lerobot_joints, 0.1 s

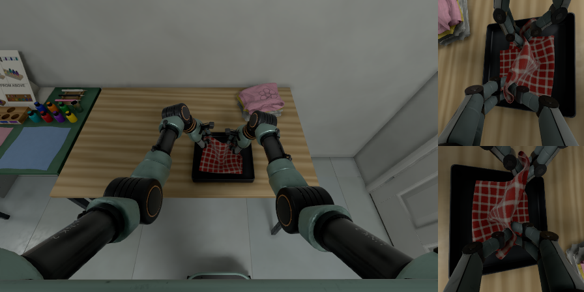R joints 35 -10 49 15 -68 -2, 643 -53 912, 24 39 -89, 96 0 26, 0, tips 0 -6 144, 12 7 145, -12 7 145. L joints 38 -10 45 15 -68 -2, 658 46 930, 24 -39 -89, -96 0 -26, 0, tips 0 3 142, 12 -6 145, -12 -6 144. Torso joints 879. Base. Head 0 54. Camera 128 0 1630, 58 0 -81, 0 -100 0
{"right_j1.pos": 34.6, "right_j2.pos": -9.8, "right_j3.pos": 48.8, "right_j4.pos": 14.8, "right_j5.pos": -67.6, "right_j6.pos": -2.4, "right_grip.pos": 0, "right_thumb_x.pos": 0.0, "right_thumb_y.pos": -6.2, "right_thumb_z.pos": 143.5, "right_index_x.pos": 11.5, "right_index_y.pos": 7.5, "right_index_z.pos": 145.4, "right_middle_x.pos": -11.5, "right_middle_y.pos": 7.1, "right_middle_z.pos": 145.4, "left_j1.pos": 38.5, "left_j2.pos": -10.2, "left_j3.pos": 45.5, "left_j4.pos": 14.9, "left_j5.pos": -67.8, "left_j6.pos": -1.7, "left_grip.pos": 0, "left_thumb_x.pos": 0.0, "left_thumb_y.pos": 3.2, "left_thumb_z.pos": 141.8, "left_index_x.pos": 11.5, "left_index_y.pos": -5.6, "left_index_z.pos": 145.1, "left_middle_x.pos": -11.5, "left_middle_y.pos": -5.9, "left_middle_z.pos": 144.4, "t1.pos": 879.0, "forward.pos": 0.0, "left.pos": 0.0, "turn_left.pos": 0.0, "pan.pos": -0.1, "tilt.pos": 54.3}

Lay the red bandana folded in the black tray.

{"right_j1.pos": 34.9, "right_j2.pos": -9.6, "right_j3.pos": 46.6, "right_j4.pos": 15.3, "right_j5.pos": -64.0, "right_j6.pos": -3.8, "right_grip.pos": 0, "right_thumb_x.pos": 0.0, "right_thumb_y.pos": 1.4, "right_thumb_z.pos": 140.1, "right_index_x.pos": 11.5, "right_index_y.pos": 0.3, "right_index_z.pos": 142.3, "right_middle_x.pos": -11.5, "right_middle_y.pos": 0.0, "right_middle_z.pos": 142.2, "left_j1.pos": 38.7, "left_j2.pos": -10.0, "left_j3.pos": 43.1, "left_j4.pos": 15.6, "left_j5.pos": -63.6, "left_j6.pos": -3.5, "left_grip.pos": 0, "left_thumb_x.pos": 0.0, "left_thumb_y.pos": -14.3, "left_thumb_z.pos": 131.1, "left_index_x.pos": 11.5, "left_index_y.pos": 11.0, "left_index_z.pos": 136.2, "left_middle_x.pos": -11.5, "left_middle_y.pos": 9.4, "left_middle_z.pos": 136.9, "t1.pos": 878.9, "forward.pos": -0.2, "left.pos": 0.0, "turn_left.pos": 0.0, "pan.pos": -0.1, "tilt.pos": 54.3}
